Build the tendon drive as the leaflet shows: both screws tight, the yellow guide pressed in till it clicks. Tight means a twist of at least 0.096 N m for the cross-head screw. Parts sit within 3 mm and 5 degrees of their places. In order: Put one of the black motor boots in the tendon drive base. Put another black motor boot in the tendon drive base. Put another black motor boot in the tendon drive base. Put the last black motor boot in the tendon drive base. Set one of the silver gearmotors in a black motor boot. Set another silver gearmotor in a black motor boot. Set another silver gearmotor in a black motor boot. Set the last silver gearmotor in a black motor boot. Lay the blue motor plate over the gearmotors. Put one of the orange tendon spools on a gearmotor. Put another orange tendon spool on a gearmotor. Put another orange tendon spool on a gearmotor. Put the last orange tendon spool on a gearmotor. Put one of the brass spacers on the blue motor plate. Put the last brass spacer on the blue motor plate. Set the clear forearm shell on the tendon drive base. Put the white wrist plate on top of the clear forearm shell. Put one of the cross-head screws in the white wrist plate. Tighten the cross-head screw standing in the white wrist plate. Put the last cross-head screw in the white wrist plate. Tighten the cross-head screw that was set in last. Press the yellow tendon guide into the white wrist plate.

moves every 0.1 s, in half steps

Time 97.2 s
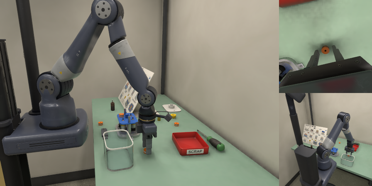C516 R508616431499600500524501403046e474480438

hold
hold
R498498501500500500460
R498500501500500500460
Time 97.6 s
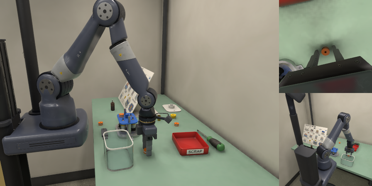C516 R508617431499600500524501403042e475481438

R498500499500500500460
R498500499500500500466
hold
hold
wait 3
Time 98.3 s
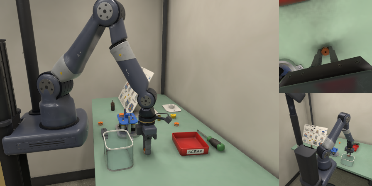C516 R508617431499600500524501403025e475481437

R498470501
R495440505
R486420518
R476416533
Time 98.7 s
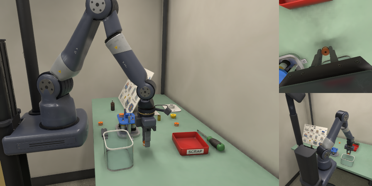C516 R507607433499600500524501403025e467474440

R463426554
R454442568
R448454576500498500500
R445460579
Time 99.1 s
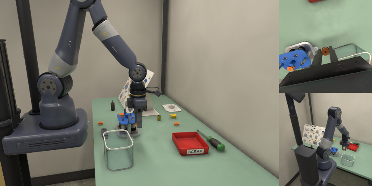C516 R498593446500600500524500403025e450465448

R443462581
R445464581
R445466579
R448472576
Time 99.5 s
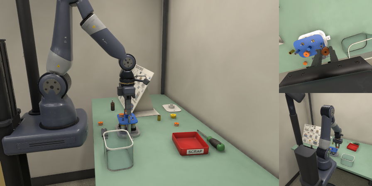C516 R486585464500600499524499403025e435460454

R465496553
R481518528
R494518510
R499508502
